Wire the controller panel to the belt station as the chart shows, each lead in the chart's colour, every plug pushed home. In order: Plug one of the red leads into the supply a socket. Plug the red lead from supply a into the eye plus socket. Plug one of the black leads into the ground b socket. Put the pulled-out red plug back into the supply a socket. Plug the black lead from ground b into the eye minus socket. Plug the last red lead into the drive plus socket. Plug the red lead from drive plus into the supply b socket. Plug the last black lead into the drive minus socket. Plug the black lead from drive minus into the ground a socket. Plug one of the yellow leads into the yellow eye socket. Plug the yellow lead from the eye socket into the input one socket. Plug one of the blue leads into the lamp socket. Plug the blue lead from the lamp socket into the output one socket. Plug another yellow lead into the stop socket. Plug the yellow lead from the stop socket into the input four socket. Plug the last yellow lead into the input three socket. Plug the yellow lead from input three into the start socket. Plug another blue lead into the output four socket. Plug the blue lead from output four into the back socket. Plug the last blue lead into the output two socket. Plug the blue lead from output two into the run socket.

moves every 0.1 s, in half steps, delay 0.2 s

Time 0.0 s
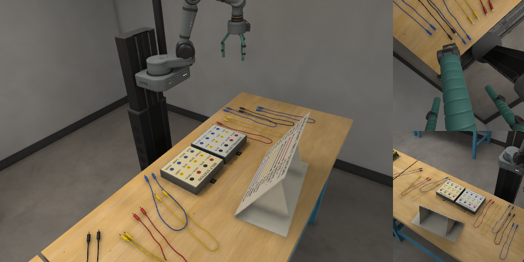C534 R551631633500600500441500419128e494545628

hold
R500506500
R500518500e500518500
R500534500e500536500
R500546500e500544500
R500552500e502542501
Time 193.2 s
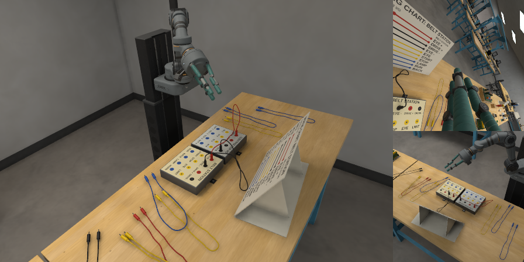C534 R512609476538538416538411476024e477567595

R454464513488530518500e511494538
R418472509501552484500e497496527
R396494513515566455500e491498518
R399518527523570436500e489498510
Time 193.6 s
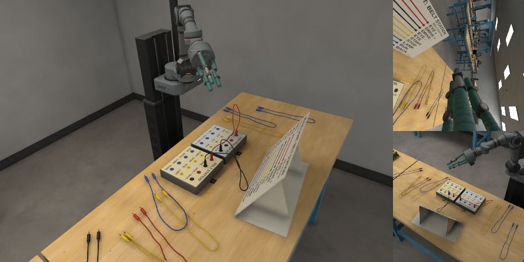C534 R507601481516534407558421481024e481565606

R424542546529566430500e487498506
R462564561536558437500e490500501
R510582576543542449500e497502493
R565594588549522465500e507502486
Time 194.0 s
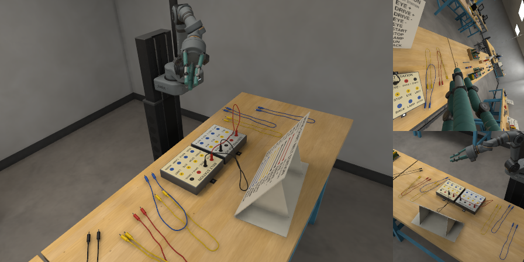C534 R488607489489550414501414450024e479565608

R615598599554498483500e521502475
R649600616558474499500e537506469
R660596635557458511500e550510471
R651584649555452514500e555510474
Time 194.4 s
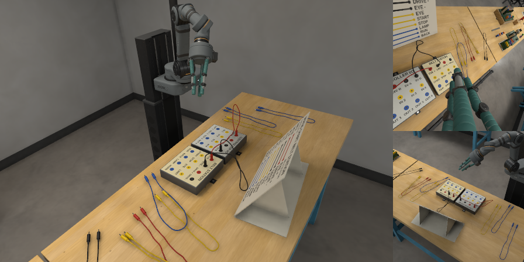C534 R505627509494580440480440423024e483565604

R631570657552452512500e555510481
R608556661549454513500e554512490
R588544658545456512500e551514495
R570532648541460510500e548512500
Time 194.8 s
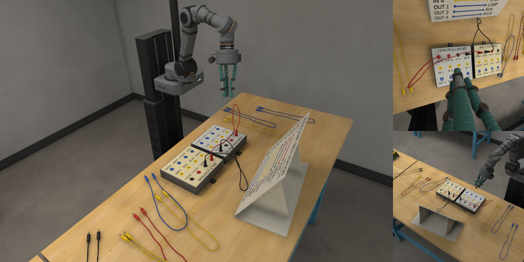C534 R535644542499597474515475404024e495568601

R554524638537464510500e544512502
R540516622532466509500e538512503
R528510604526472507500e533510505
R521506585523478505500
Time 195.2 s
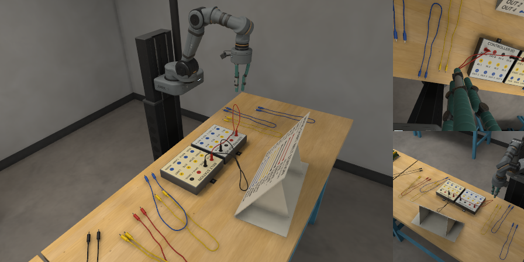C534 R549650574494600502543504410024e504570602

R514504566518484505500
R508504546512488503500
R504502527509492501500
R501500510
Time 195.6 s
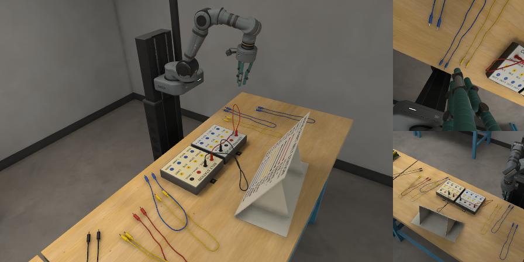C534 R553651590488598514555519419024e508571603

hold
hold
hold
hold
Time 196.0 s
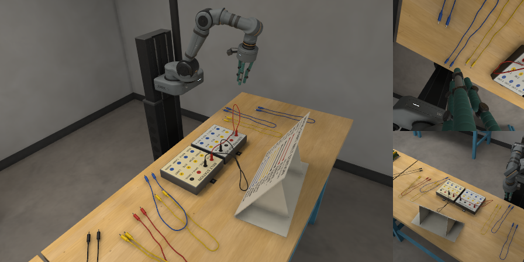C534 R553651593487598518558522422024e509571604

B500498500
B500493500
B500487500
B501481500
B501475500
